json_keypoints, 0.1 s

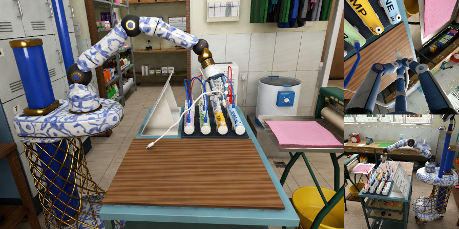R 724 -31 1019, 37 -41 -83, 44 -71 55, 0, tips 0 -6 146, 7 3 149, -9 1 148. Base. Camera 592 -1059 1345, -9 92 -37, 100 8 -4
{"arm": {"points": [678.8, 18.9, 1118.9, 719.3, -23.8, 1013.8, 728.2, -38.0, 1024.9], "thumb": [0.0, -6.2, 145.6], "index": [7.4, 2.6, 148.9], "middle": [-8.6, 1.4, 147.9]}, "base": [0.0, 0.0, 0.000]}

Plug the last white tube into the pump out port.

{"arm": {"points": [699.5, 53.6, 1082.3, 723.5, 2.3, 976.0, 736.8, -9.8, 986.9], "thumb": [0.0, 2.3, 141.1], "index": [-11.1, -6.9, 137.3], "middle": [9.9, -5.6, 137.4]}, "base": [0.0, -0.1, 0.000]}
